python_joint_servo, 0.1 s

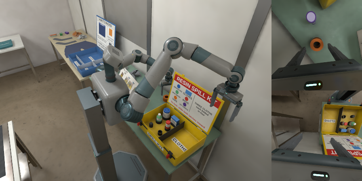R joints 137 -10 119 94 43 75 116, 541 -479 1346, 0 0 -100, 0 100 0, 128. L joints 86 29 -108 81 -91 69 -56, 679 183 953, 0 0 -100, -94 33 0, 100. Torso joints 855. Base. Camera -215 -876 2094, 35 70 -63, 88 -48 -4
right.servo_j([2.396, -0.181, 2.080, 1.640, 0.751, 1.302, 2.018])
right.gripper.move(0.128)
left.servo_j([1.502, 0.498, -1.889, 1.418, -1.580, 1.213, -0.972])
left.gripper.move(0.100)
torso.move(0.855)
base.move(0.000, 0.000, 0.000)

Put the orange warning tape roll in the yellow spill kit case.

left.servo_j([1.491, 0.495, -1.892, 1.409, -1.586, 1.204, -0.976])
